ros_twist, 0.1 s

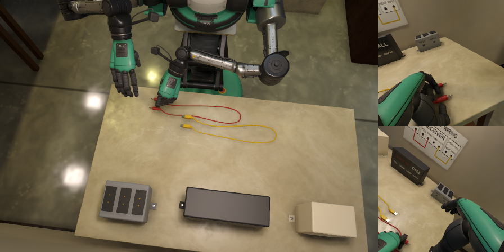R 498 -206 240, 8 10 -99, 99 6 9, 96, tips 15 -12 123, 21 106 124, 4 106 125, -13 107 122, -28 104 102. L 451 -167 6, 8 -41 -91, -99 5 -11, 12, tips 17 -27 106, 18 -66 108, 6 -44 74, -10 -40 66, -21 -39 60. Base. Camera 947 12 1027, -36 -4 -93, -9 100 0

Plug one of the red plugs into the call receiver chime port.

right_twist: {linear: {x: 0.000, y: 0.000, z: 0.000}, angular: {x: 0.00, y: 0.00, z: 0.00}}
right_gripper: {position: 0.096}
right_thumb: {thumb_x: 0.000, thumb_y: 0.000, thumb_z: 0.000}
right_index: {index_x: 0.000, index_y: 0.000, index_z: 0.000}
right_middle: {middle_x: 0.000, middle_y: 0.000, middle_z: 0.000}
right_ring: {ring_x: 0.000, ring_y: 0.000, ring_z: 0.000}
right_little: {little_x: 0.000, little_y: 0.000, little_z: 0.000}
left_twist: {linear: {x: -0.001, y: -0.002, z: -0.018}, angular: {x: 0.00, y: 0.00, z: 0.00}}
left_gripper: {position: 0.013}
left_thumb: {thumb_x: 0.000, thumb_y: 0.000, thumb_z: 0.000}
left_index: {index_x: 0.000, index_y: 0.000, index_z: 0.000}
left_middle: {middle_x: 0.000, middle_y: 0.000, middle_z: 0.000}
left_ring: {ring_x: 0.000, ring_y: 0.000, ring_z: 0.000}
left_little: {little_x: 0.000, little_y: 0.000, little_z: 0.000}
cmd_vel: {linear: {x: 0.000, y: 0.000}, angular: {z: 0.00}}
